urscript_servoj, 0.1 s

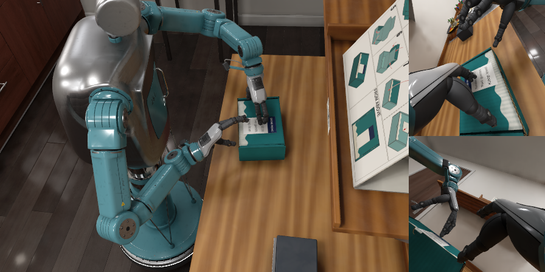R joints 3 45 -52 129 86 42 -67, 405 -104 1000, 86 37 -34, 33 11 94, 96, tips 15 -12 123, 21 104 125, 4 106 125. L joints 70 26 -67 100 69 -74 -3, 466 31 961, -4 13 -99, -35 93 13, 96, tips 16 12 123, 21 -106 124, 4 -107 125. Torso joints 331. Base. Camera 420 -953 1977, -10 65 -76, 99 4 -10
servoj([0.0506, 0.7874, -0.9011, 2.2459, 1.5033, 0.7415, -1.1665]) # right
rq_move(0) # right
set_thumb([0.015, -0.012, 0.123]) # right
set_index([0.021, 0.104, 0.125]) # right
set_middle([0.004, 0.106, 0.125]) # right
servoj([1.2210, 0.4532, -1.1746, 1.7373, 1.2103, -1.2913, -0.0554]) # left
rq_move(0) # left
set_thumb([0.016, 0.012, 0.123]) # left
set_index([0.021, -0.106, 0.124]) # left
set_middle([0.004, -0.107, 0.125]) # left
set_torso([0.331])
set_base([0.000, 0.000, 0.0000])

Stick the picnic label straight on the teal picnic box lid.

servoj([0.0588, 0.9457, -0.8661, 2.2558, 1.4484, 0.7258, -0.9549]) # right
set_index([0.021, 0.106, 0.125]) # right
servoj([1.2117, 0.4781, -1.1764, 1.8378, 1.1928, -1.3183, 0.0182]) # left
